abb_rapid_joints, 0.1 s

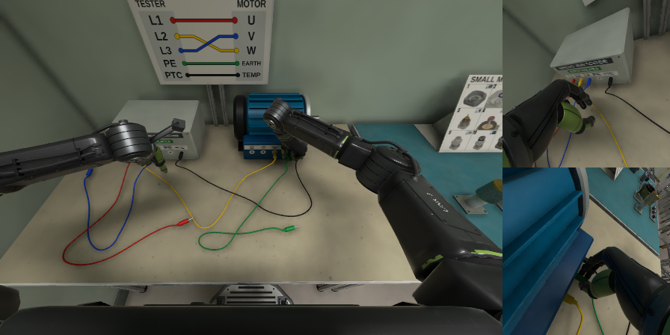R joints 69 16 -75 69 48 -108 137, 567 -141 59, 6 18 -98, 3 -98 -18, 8, tips 14 34 124, 24 57 126, 7 57 126, -10 43 56, -22 41 51. L joints 82 62 -90 126 46 -92 105, 455 280 142, 5 -5 -100, -78 -62 -1, 21, tips 15 -28 124, 23 -65 125, 6 -65 126, -10 -41 66, -21 -39 60. Torso joints 472. Base. Head 0 52. Camera 99 1 584, 62 0 -79, 0 -100 0
T_ROB_R: MoveAbsJ [69.3,15.9,-75.3,68.5,47.5,-107.8,136.7], vmax, fine, tool0;
T_ROB_R: g_MoveTo 7.7;
T_ROB_R: Set_thumb [14.4,34.5,124.4];
T_ROB_R: Set_index [23.9,56.9,125.7];
T_ROB_R: Set_middle [6.6,57.3,125.5];
T_ROB_R: Set_ring [-10.1,43.4,55.7];
T_ROB_R: Set_little [-21.8,41.5,50.9];
T_ROB_L: MoveAbsJ [82.3,61.6,-90.2,125.6,45.6,-91.9,104.7], vmax, fine, tool0;
T_ROB_L: g_MoveTo 21.5;
T_ROB_L: Set_thumb [14.6,-28.4,124.4];
T_ROB_L: Set_index [23.4,-64.6,125.0];
T_ROB_L: Set_middle [5.6,-65.2,125.7];
T_ROB_L: Set_ring [-10.0,-40.6,66.1];
T_ROB_L: Set_little [-21.5,-38.7,59.8];
Set_torso [471.7];
Set_base [0.0,0.0,0.0];
Set_head [0.0,51.6];

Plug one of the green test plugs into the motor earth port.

T_ROB_R: MoveAbsJ [69.6,15.3,-75.0,66.9,47.6,-107.1,136.0], vmax, fine, tool0;
T_ROB_R: g_MoveTo 0.0;
T_ROB_R: Set_thumb [18.0,60.4,113.4];
T_ROB_R: Set_index [21.4,44.8,121.1];
T_ROB_R: Set_middle [5.4,44.6,119.3];
T_ROB_R: Set_ring [-10.2,43.7,55.5];
T_ROB_R: Set_little [-21.3,41.5,50.9];
T_ROB_L: MoveAbsJ [82.3,61.6,-90.2,125.4,45.6,-91.8,104.6], vmax, fine, tool0;
T_ROB_L: g_MoveTo 21.6;
T_ROB_L: Set_thumb [14.5,-28.3,124.4];
T_ROB_L: Set_index [23.4,-64.5,125.0];
T_ROB_L: Set_middle [5.8,-65.6,125.8];
T_ROB_L: Set_ring [-10.0,-40.8,65.9];
T_ROB_L: Set_little [-21.0,-39.2,59.5];
Set_base [0.1,0.0,0.0];
